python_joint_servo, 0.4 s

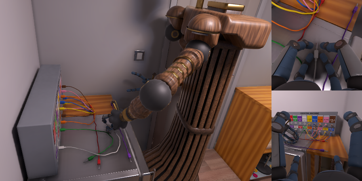R joints 5 -59 10 125 134 -52 3, 318 -180 155, 88 45 17, 44 -59 -68, 195, tips 0 -110 179, 109 0 179, 0 109 179, -109 0 179. L joints 56 86 -147 127 -22 -30 -132, 504 135 30, 46 -56 -69, -23 -83 51, 35, tips 0 27 179, 27 0 179, 0 -28 179, -27 0 179. Torso joints 444. Base. Camera 486 1170 810, -11 -88 -45, -99 7 10
right.servo_j([0.084, -1.031, 0.170, 2.188, 2.342, -0.902, 0.058])
right.gripper.move(0.195)
right.move_thumb(0.000, -0.110, 0.179)
right.move_index(0.109, 0.000, 0.179)
right.move_middle(0.000, 0.109, 0.179)
right.move_ring(-0.109, 0.000, 0.179)
left.servo_j([0.984, 1.497, -2.558, 2.224, -0.379, -0.522, -2.312])
left.gripper.move(0.035)
left.move_thumb(0.000, 0.027, 0.179)
left.move_index(0.027, 0.000, 0.179)
left.move_middle(0.000, -0.028, 0.179)
left.move_ring(-0.027, 0.000, 0.179)
torso.move(0.444)
base.move(0.000, 0.000, 0.000)

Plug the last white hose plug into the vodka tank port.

left.servo_j([0.993, 1.486, -2.564, 2.216, -0.387, -0.518, -2.318])
left.gripper.move(0.017)
left.move_thumb(0.000, 0.017, 0.178)
left.move_index(0.016, 0.000, 0.179)
left.move_middle(0.000, -0.019, 0.179)
left.move_ring(-0.018, 0.000, 0.178)
